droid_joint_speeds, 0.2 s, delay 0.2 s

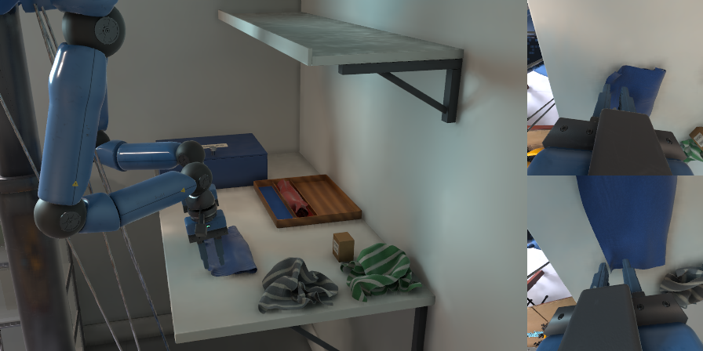R joints -23 -24 119 -4 -89 -62, 300 -138 36, 14 -1 -99, 99 -8 14, 28. L joints -41 -13 111 -4 -92 123, 317 33 38, 13 -1 -99, 98 -13 13, 19. Torso joints 746. Base. Camera 65 -1323 709, 28 89 -35, 95 -30 -1

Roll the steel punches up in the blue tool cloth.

[0.10, 0.05, 0.13, 0.04, -0.24, -0.11, 0.56, 0.04, 0.05, 0.04, 0.05, -0.16, -0.50, 0.76, 0.000, 0.000, 0.000, 0.00]
